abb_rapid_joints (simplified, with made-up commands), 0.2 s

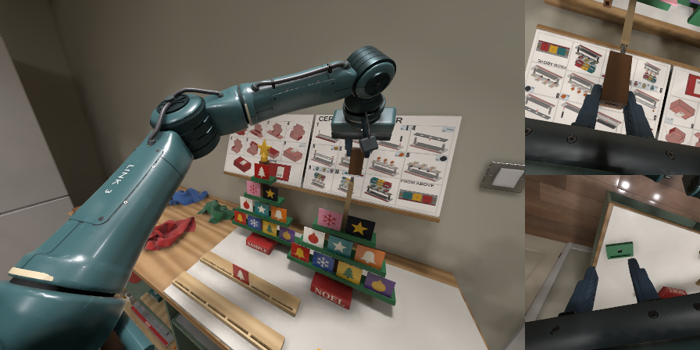R joints 123 85 -108 132 100 -90 17, 337 -313 258, 15 10 -98, -51 86 1, 42. L joints 124 18 -96 73 85 -79 58, 610 65 484, 68 -2 -74, 0 100 -3, 30. Torso joints 412. Base. Head 31 20. Camera 109 48 581, 81 48 -34, 52 -86 0
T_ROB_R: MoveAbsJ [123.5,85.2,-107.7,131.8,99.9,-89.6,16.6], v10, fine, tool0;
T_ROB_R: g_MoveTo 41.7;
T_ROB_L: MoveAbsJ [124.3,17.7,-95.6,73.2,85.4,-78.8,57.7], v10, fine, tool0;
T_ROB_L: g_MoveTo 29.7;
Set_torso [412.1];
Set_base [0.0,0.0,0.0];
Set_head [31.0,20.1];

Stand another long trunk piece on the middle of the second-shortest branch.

T_ROB_L: MoveAbsJ [124.2,17.6,-95.9,73.3,85.2,-79.0,57.5], v10, fine, tool0;
T_ROB_L: g_MoveTo 0.4;
Set_base [0.0,-0.1,0.0];
Set_head [30.9,20.1];
